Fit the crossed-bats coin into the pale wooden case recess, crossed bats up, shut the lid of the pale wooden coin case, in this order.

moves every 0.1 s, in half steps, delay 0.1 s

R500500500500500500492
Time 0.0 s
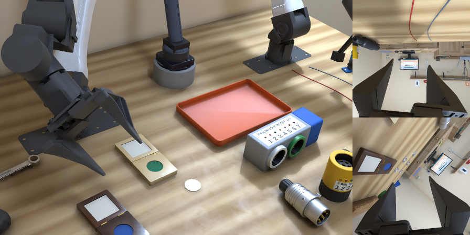C536 R491628397567549445572439533075 L627630475544549425589487544075

R513502508504490509500
R535504521510476524492
R548504527512466535500
R549508529511462539492
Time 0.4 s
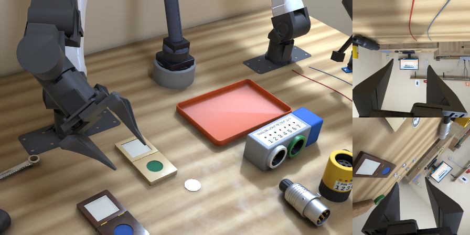C536 R496629400568558454574444538059 L627630475544549425589487544075

R548514529508460542500
R549520531504460543495
R545522531499460540500
R545528531495458540500
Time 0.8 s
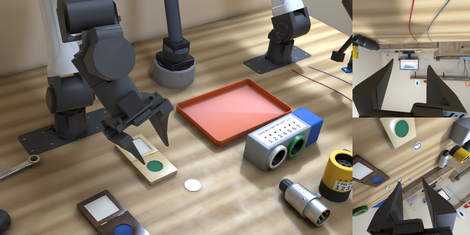C536 R507632406556579476573465559046 L627630475544549425589487544075

R545534531492458541500
R545538531489460539500
R543542530487458538500
R542548526483458536497
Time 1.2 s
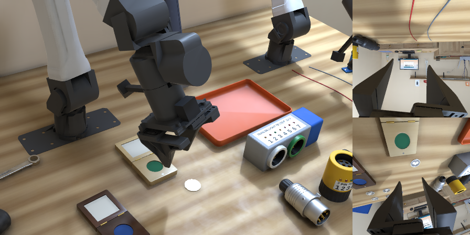C536 R517640412539591484559488580046 L627630475544549425589487544075

R533538518487468526500
R517520509494484513500
hold
R502500498498498502500
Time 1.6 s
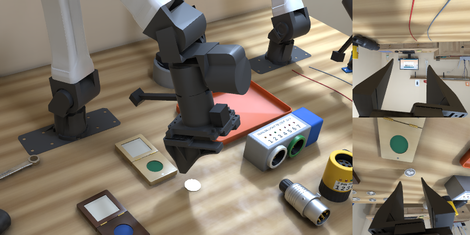C536 R520645415530594484548499588043 L627630475544549425589487544075

hold
hold
R512520490
R519538485498500498500
R517546487
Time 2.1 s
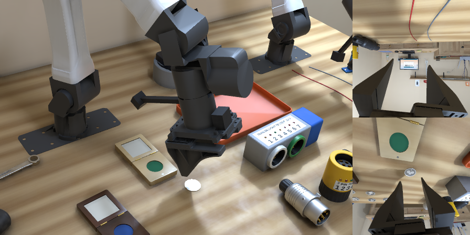C536 R523648413531594484548499588043 L627630475544549425589487544075

R505540493498498500500
R501534494
R498530498
R498520500
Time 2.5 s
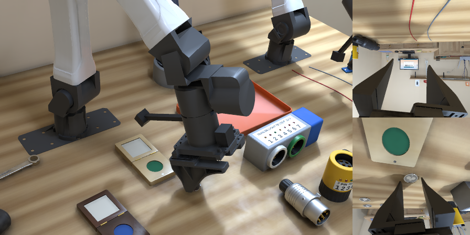C536 R524655412532593483548500588043 L627630475544549425589487544075

hold
hold
R498512500500500502497
hold
R496512499500500500497
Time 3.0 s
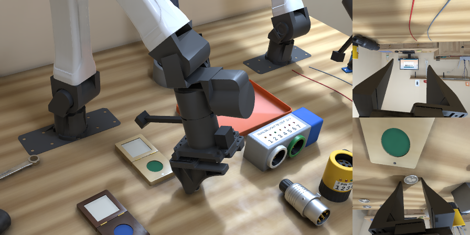C536 R524655412532593483547500588040 L627630475544549425589487544075

hold
R498512500500500502497
hold
R496512499502500502497
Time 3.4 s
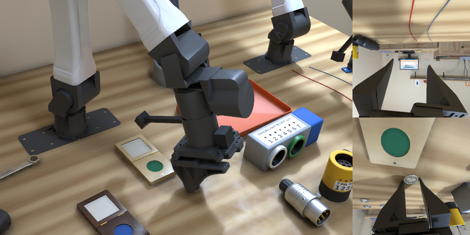C536 R524655412532593482548500588034 L627630475544549425589487544075

hold
R498512500502500502497
hold
R496512499500500502497
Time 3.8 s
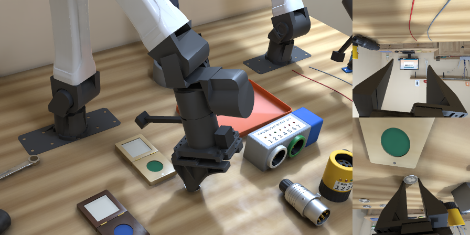C536 R524655412532593483548500588029 L627630475544549425589487544075

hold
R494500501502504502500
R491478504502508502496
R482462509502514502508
